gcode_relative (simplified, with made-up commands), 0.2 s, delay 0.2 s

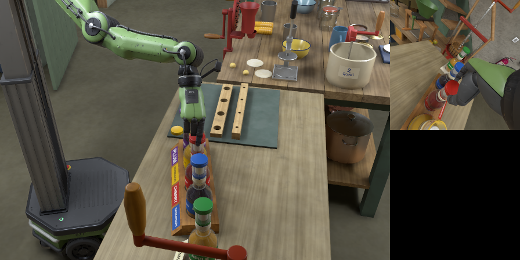R 474 -691 236, 0 0 -100, -11 -99 0, 25, tips 15 19 124, 15 74 125, 6 45 63, -10 43 56. Base. Camera 306 -1609 941, 14 79 -59, 98 -18 -1

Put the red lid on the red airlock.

G91 G1 X0.1 Y0.3 Z0.0 A0.0 B0.0 C0.0 S27.4
M100 (thumb) -0.4 -5.1 0.6
M100 (index) -0.4 6.3 0.6
